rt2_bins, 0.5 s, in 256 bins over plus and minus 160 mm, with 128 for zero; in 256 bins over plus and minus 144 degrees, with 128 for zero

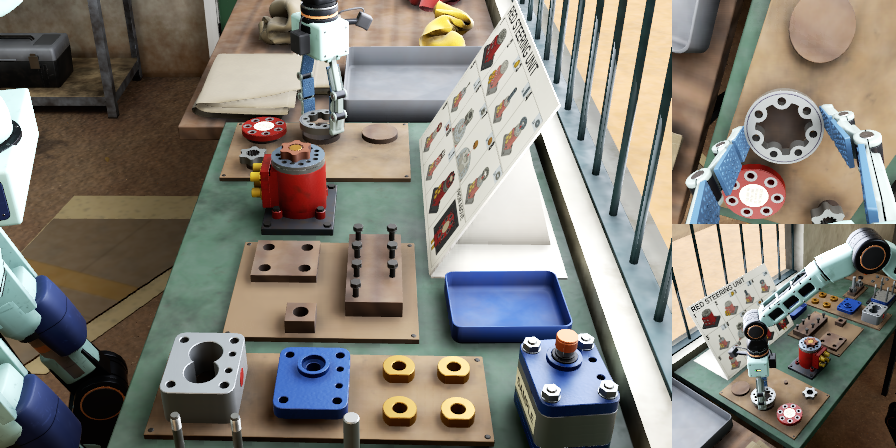R 569 292 871, -1 0 -100, 37 -93 0, 81. Base. Camera 314 -1095 1527, 16 83 -53, 98 -21 -2

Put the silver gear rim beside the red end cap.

0 128 128 119 128 128 128 79 128 128 128
